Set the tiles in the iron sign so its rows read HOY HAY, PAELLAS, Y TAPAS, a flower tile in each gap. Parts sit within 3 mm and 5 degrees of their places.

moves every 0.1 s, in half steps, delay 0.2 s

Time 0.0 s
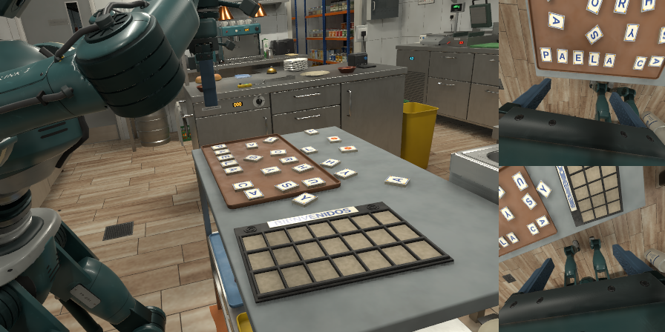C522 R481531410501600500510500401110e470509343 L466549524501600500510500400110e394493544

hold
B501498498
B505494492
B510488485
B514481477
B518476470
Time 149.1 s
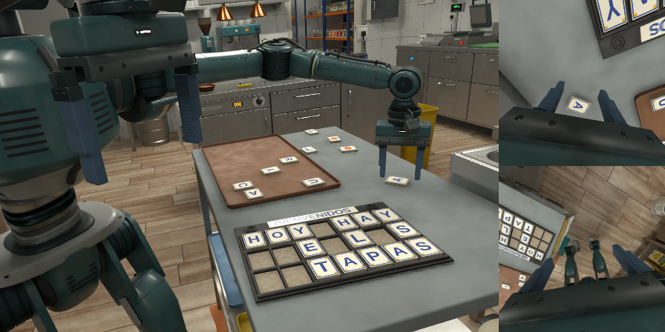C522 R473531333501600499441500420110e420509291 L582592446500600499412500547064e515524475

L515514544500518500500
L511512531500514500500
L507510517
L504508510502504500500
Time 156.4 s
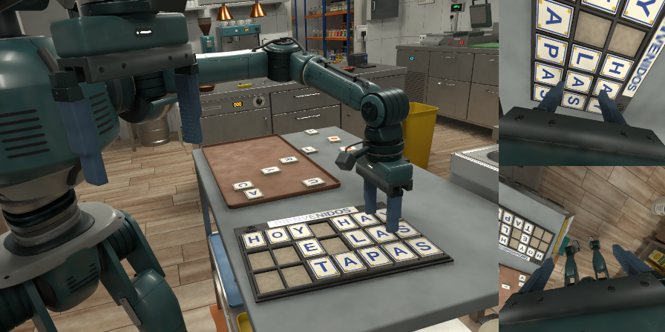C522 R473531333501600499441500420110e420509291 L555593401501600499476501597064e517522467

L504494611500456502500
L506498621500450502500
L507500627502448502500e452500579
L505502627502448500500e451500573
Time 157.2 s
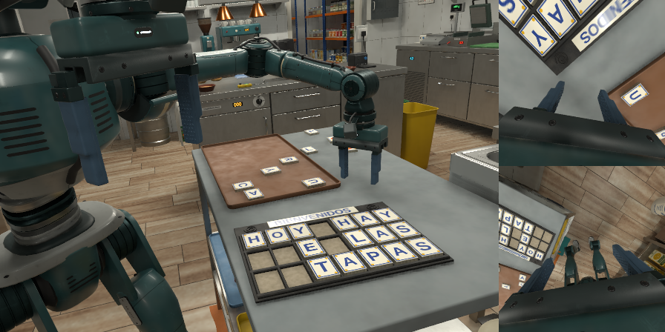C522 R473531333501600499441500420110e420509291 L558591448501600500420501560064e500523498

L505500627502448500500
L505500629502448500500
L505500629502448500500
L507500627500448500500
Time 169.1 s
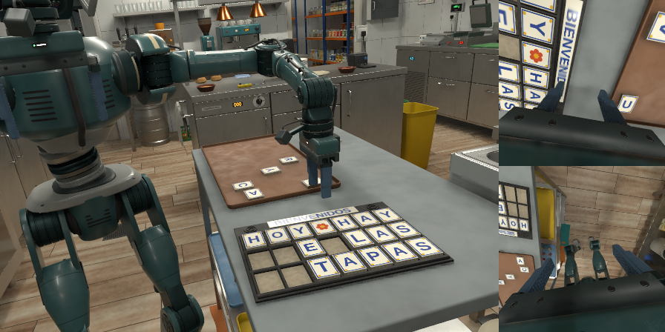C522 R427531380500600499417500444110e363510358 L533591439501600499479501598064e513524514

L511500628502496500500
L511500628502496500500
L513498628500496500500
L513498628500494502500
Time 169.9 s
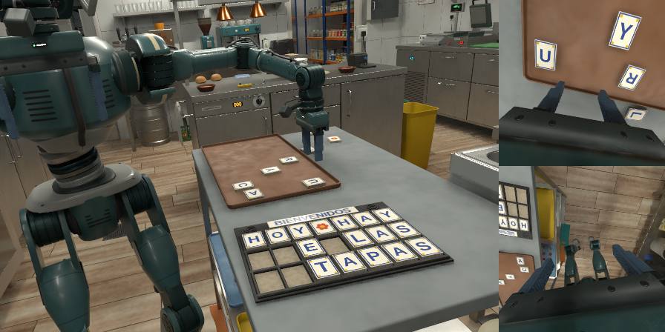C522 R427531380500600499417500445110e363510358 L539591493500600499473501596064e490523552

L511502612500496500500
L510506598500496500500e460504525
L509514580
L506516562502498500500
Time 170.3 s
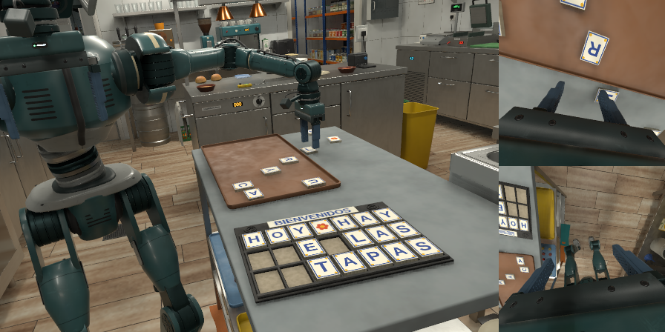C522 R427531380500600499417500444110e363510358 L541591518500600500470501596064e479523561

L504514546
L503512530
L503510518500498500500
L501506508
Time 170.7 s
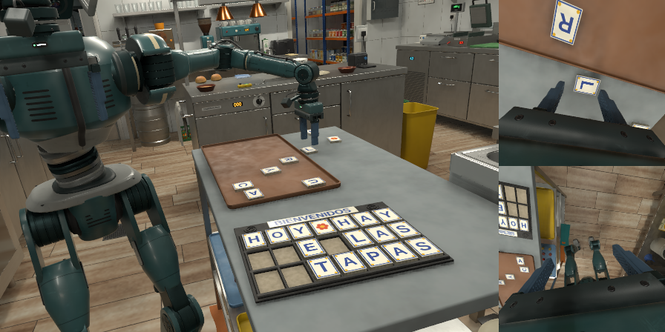C522 R427531380500600499417500444110e363510358 L543594530500600500469500595064e476523562

hold
hold
L500500500
hold
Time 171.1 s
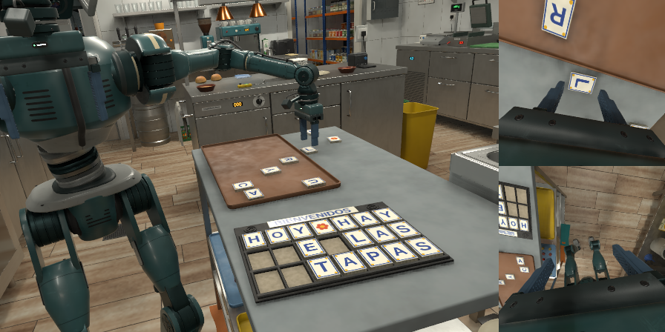C522 R427531380500600499417500444110e363510358 L543595532500600500468500595064e476523563

hold
L500512500500502500500
L498524498
L500526498
L500520500
L500514500
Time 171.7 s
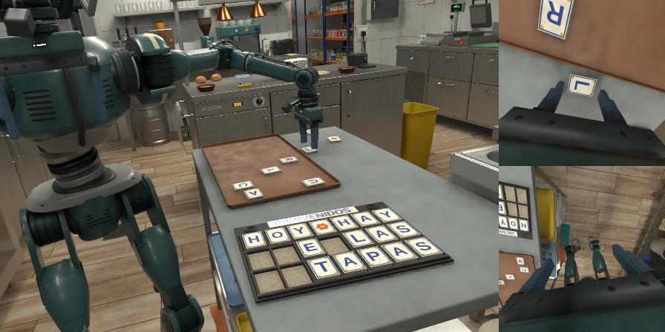C522 R427531380500600499417500444110e363510358 L543599531500600500469500595064e477523562

L500510500
hold
L500502500
hold
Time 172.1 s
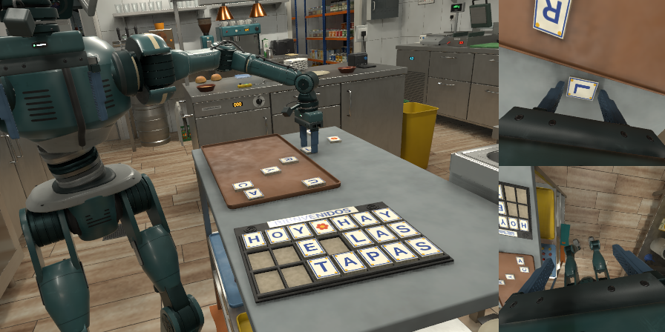C522 R427531380500600499417500444110e363510358 L543602531500600500469500595064e478524562

L500500500
L500500500500500500460
L500500500500500500460
L500500500500500500460
L500500500500500500460
L500500500500500500490
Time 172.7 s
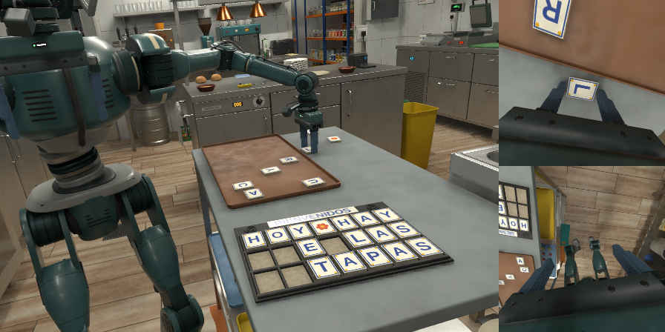C522 R427531380500600499417500444110e363510358 L543602531500600500469500595052e477524562

L500500500500500500490
L500498500500500500490
L500488500
L500474498
L500466488e498502500
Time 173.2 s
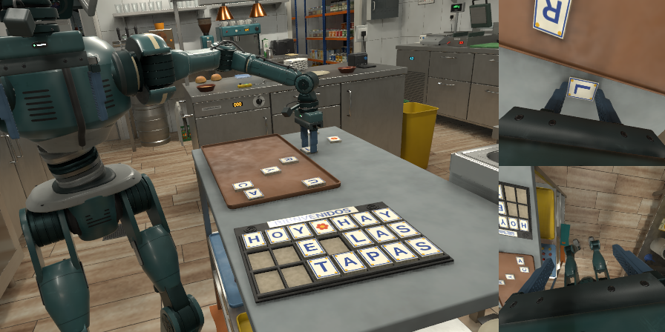C522 R427531380500600499417500444110e363510358 L543601531500600500469500595051e477524562

L498466476
L497472456500502502500
L495478436
L495486412500504500500
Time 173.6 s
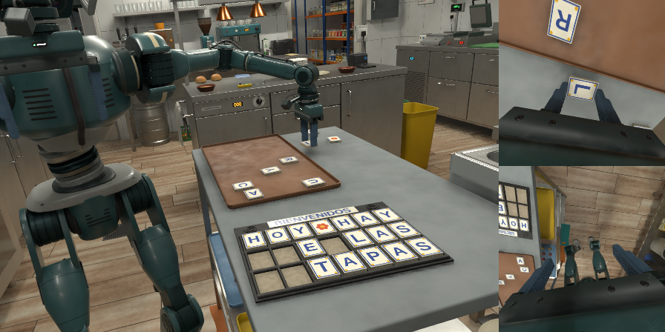C522 R427531380500600499417500444110e363510358 L542594527500600500470500595051e478523562

L493494398
L490498382498504500500
L491500374e557508450
L491500372500504500500
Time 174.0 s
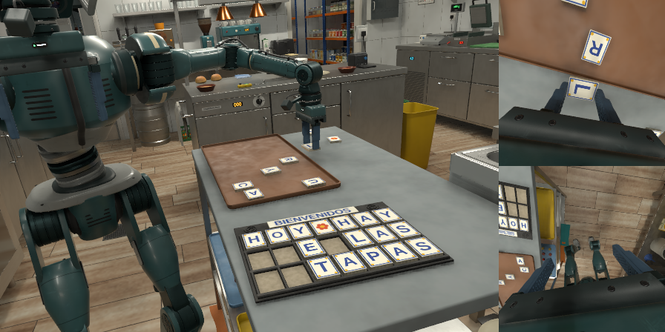C522 R427531380500600499417500444110e363510358 L541592506500600500472500596051e486523556

L490500370500504500500
L490502370500504500500
L490502370
L490500370498504500500
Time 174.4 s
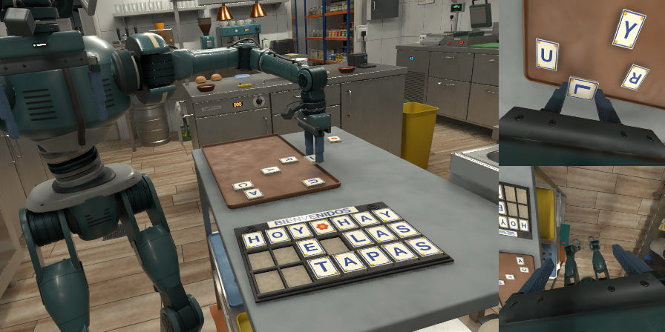C522 R427531380500600499417500444110e363510358 L538592478500600500475500597051e500523541

L491500372498504498500
L491500372500504498500
L490502370500504500500e538498390
L490500370498504500500e530496386
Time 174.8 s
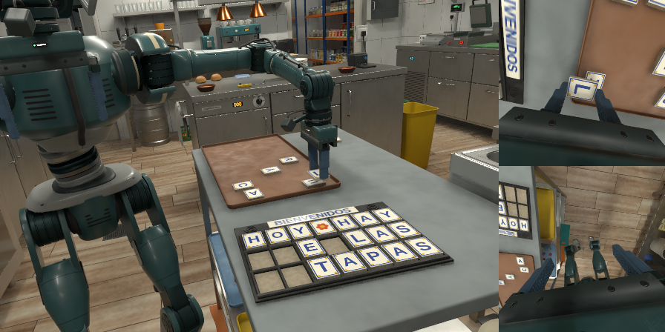C522 R427531380500600499417500444110e363510358 L536592451500600500477500597051e511524521

L493500371498504498500e519498383
L491500372500504498500
L491500372500504498500
L492502380498504498500
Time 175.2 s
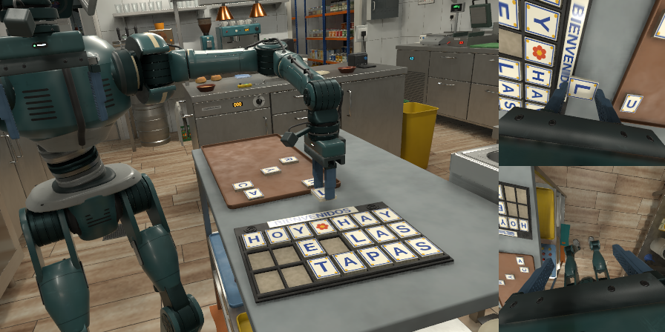C522 R427531380500600499417500444110e363509358 L533592420500600500480500598051e515524495

L492504392
L493506412500502500500
L496508428500502500500
L497510448
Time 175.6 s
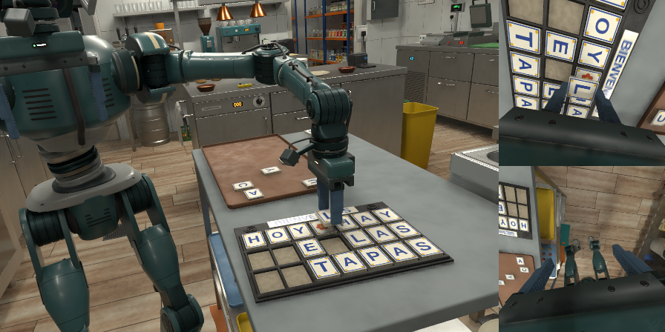C522 R427531380500600499417500444110e363510358 L532593401500600500482500598051e511526473

L500508464498502498500
L500506478
L500504490
hold
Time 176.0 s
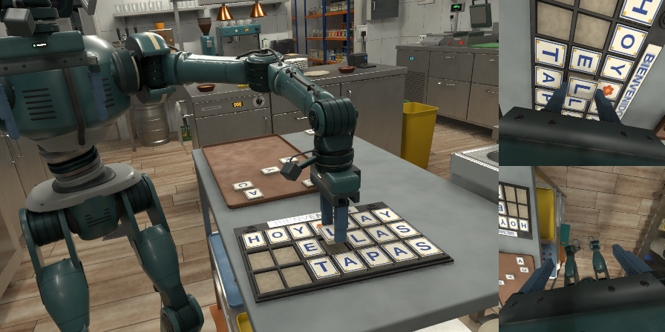C522 R427531380500600499417500444110e363510358 L531594392500600499483501599051e508528463

L500500500
L500500500
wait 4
L500506500
L502512500e499498492
L502514500
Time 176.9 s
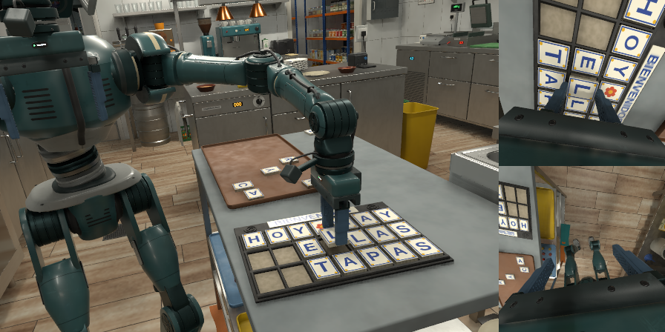C522 R427531380500600499417500444110e363510358 L531595392500600499483501599051e508529463

L502512500
L500510500
L500508500
L500506500
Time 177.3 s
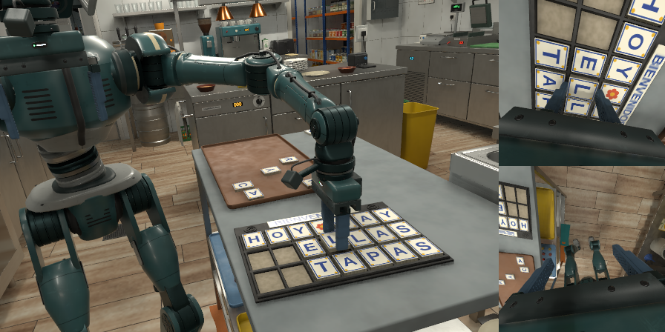C522 R427531380500600499417500444110e363510358 L531598392500600499483501599051e507529462

hold
L500502500
hold
hold
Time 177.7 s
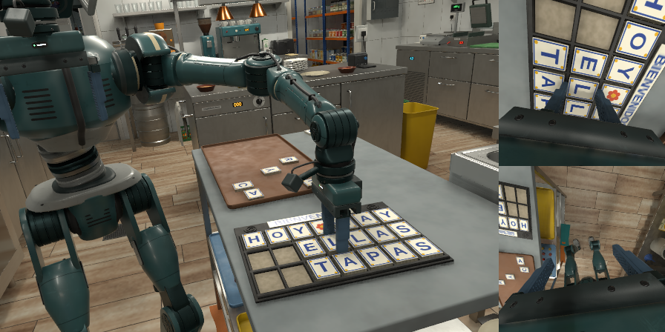C522 R427531380500600499417500444110e363510358 L531599392500600499483501599051e507529462

L500500500502498500515
L500500500502498500513
L500500500500500500500
hold
L500498500
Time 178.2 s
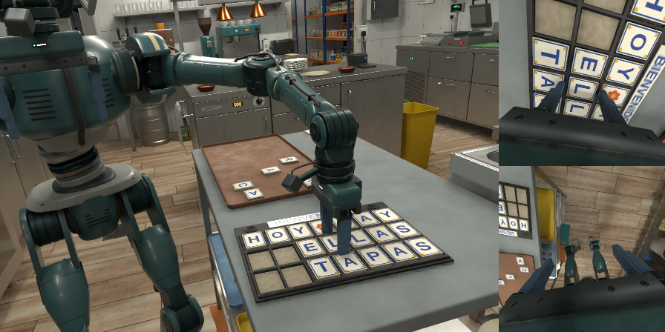C522 R427531380500600499417500444110e363510358 L531599392501600500483500598064e507529461

L500490500
L500480502
L502474510500494500500
L504474522500488500500
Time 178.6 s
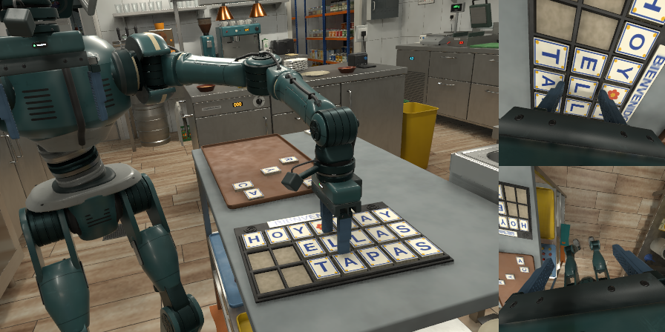C522 R427531380500600499417500444110e363510358 L531597392501600499483501598064e507529462

L511476543500478500500
L514482562500466500500
L518488586500454500500
L521492602500446500500
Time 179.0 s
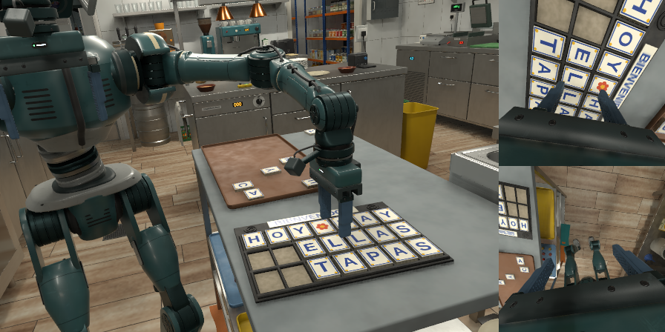C522 R427531380500600499417500444110e363510358 L534592402501600499463501593064e511526471

L525496613500440500500e517488605
L526498621502436500500e508486610
L527500627502434502500
L528500629500432502500
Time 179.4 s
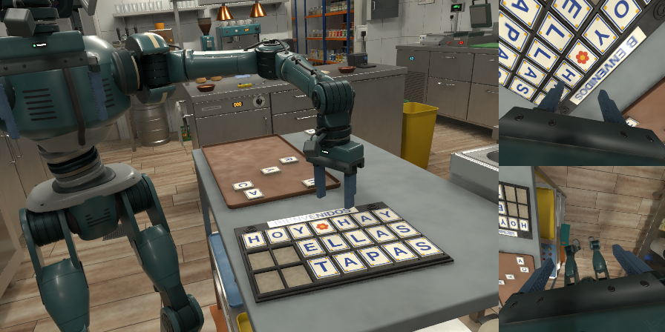C522 R427531380500600499417500444110e363510358 L539591423502600500431501573064e515523494

L527500625500434500500
L527498625502434500500
L527498625502434500500
L527500627500432500500
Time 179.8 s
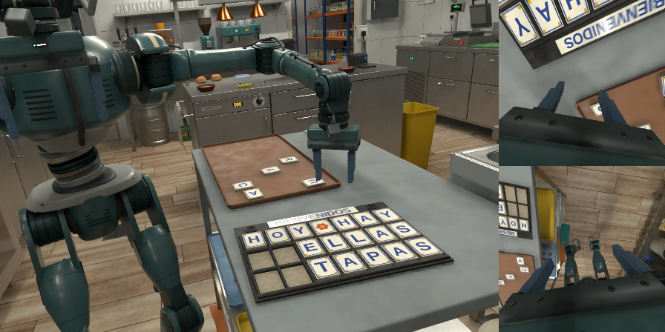C522 R427531380500600499417500444110e363510358 L545591450501600500405501532064e512523517

L527500627500432500500
L529498627500434500500
L529498625502434500500
L527500625502434500500
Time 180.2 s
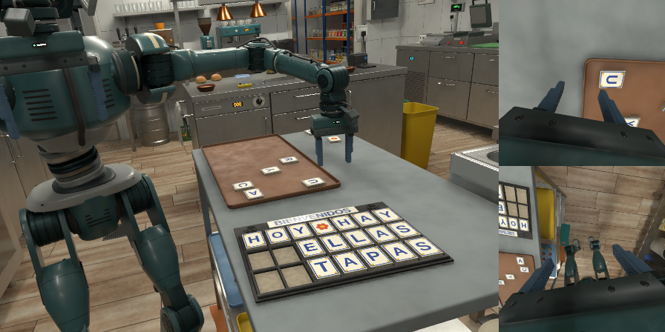C522 R427531380500600499417500444110e363510358 L551591477501600500402501482064e504524535

L527500625500434500500
L529498627500432500500e463504545
Re502502500 L529498625500434500500e469506536
L529498627502434500500e472506529
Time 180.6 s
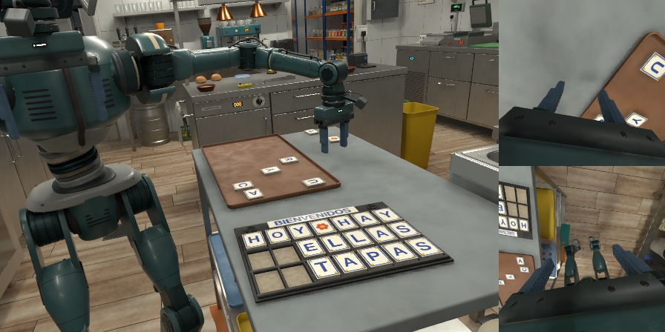C522 R427531380500600499417500445110e363510358 L557591503500600500421501438064e496523546

Re498490500 L527498627502432500500
L527500625502434500500
L526502617500438498500
L524506606500446498500
